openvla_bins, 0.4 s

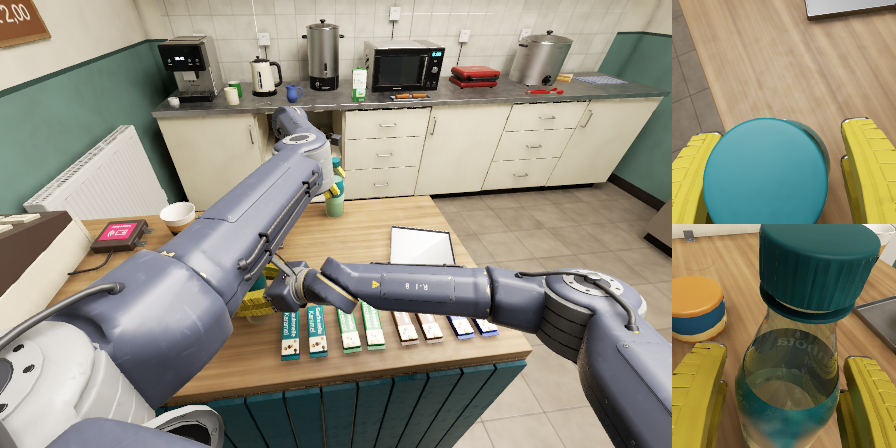R -195 136 626, -85 12 52, 36 -59 72, 81. L 3 -120 919, 56 70 44, -19 62 -76, 81. Camera 596, 0 -77 -63

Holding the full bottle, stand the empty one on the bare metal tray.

128 129 128 128 128 128 131 128 128 128 128 128 128 117
